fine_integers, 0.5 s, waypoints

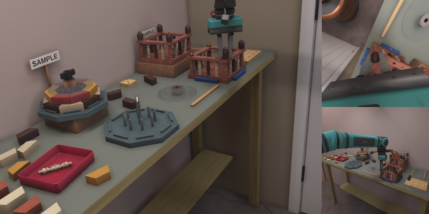R 691 35 972, 0 0 -100, 56 83 0, 22. Camera -127 950 1324, 73 -55 -41, -63 -77 -9
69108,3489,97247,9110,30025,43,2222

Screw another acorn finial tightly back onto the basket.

69175,3472,97221,24687,19362,18,24
